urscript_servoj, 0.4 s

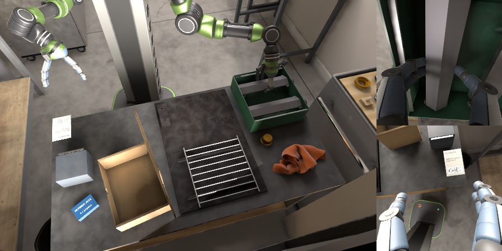R joints 5 -26 137 48 -97 71, 373 -142 219, 48 13 -87, 26 -97 0, 126, tips 0 -75 146, 12 74 147, -12 74 147. L joints 79 14 80 35 -76 115, 235 701 81, -1 -2 -100, 95 30 -2, 53, tips 0 38 145, 12 -33 146, -12 -33 147. Torso joints 734. Base. Camera 1008 386 982, -50 -2 -86, -5 100 0
servoj([0.0928, -0.4501, 2.3969, 0.8332, -1.6868, 1.2410]) # right
rq_move(0) # right
set_thumb([0.000, -0.075, 0.146]) # right
set_index([0.012, 0.074, 0.147]) # right
set_middle([-0.012, 0.074, 0.147]) # right
servoj([1.3807, 0.2423, 1.3947, 0.6153, -1.3310, 2.0130]) # left
rq_move(147) # left
set_thumb([0.000, 0.038, 0.145]) # left
set_index([0.012, -0.033, 0.146]) # left
set_middle([-0.012, -0.033, 0.147]) # left
set_torso([0.734])
set_base([0.000, 0.000, 0.0000])

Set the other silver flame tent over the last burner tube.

servoj([0.0927, -0.4508, 2.3984, 0.8332, -1.6869, 1.2413]) # right
servoj([1.3884, 0.2393, 1.3943, 0.6276, -1.3297, 2.0050]) # left
rq_move(126) # left
set_thumb([0.000, 0.043, 0.145]) # left
set_index([0.012, -0.038, 0.147]) # left
set_middle([-0.012, -0.038, 0.147]) # left
set_base([0.000, 0.000, 0.0001])
